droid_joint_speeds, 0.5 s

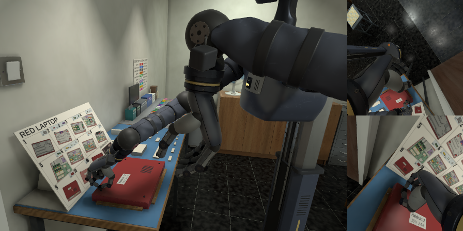R joints 55 -10 -69 37 11 -63 74, 661 44 40, 0 0 -100, 97 -26 0, 6, tips 18 32 107, 18 60 108, 6 45 63, -10 42 56, -22 42 51. L joints 74 80 -62 118 92 -99 -157, 444 380 331, 62 -16 -77, 74 -21 64, 31, tips 15 -24 124, 21 -70 125, 4 -69 125, -12 -69 122, -28 -72 110. Torso joints 798. Base. Camera 484 724 522, -11 -95 -29, -99 10 4

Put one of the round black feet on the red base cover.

[-0.01, 0.01, -0.04, -0.01, 0.04, 0.05, 0.01, 1.00, 0.000, 0.000, 0.000, 0.000, 0.000, 0.000, 0.000, 0.000, 0.000, 0.000, 0.000, 0.000, 0.000, 0.000, 0.000, 0.00, 0.00, 0.00, 0.00, 0.00, 0.00, 0.00, 0.68, 0.000, 0.000, 0.000, 0.000, 0.000, 0.000, 0.000, 0.000, 0.000, 0.000, 0.000, 0.000, 0.000, 0.000, 0.000, -0.001, 0.000, 0.000, 0.000]
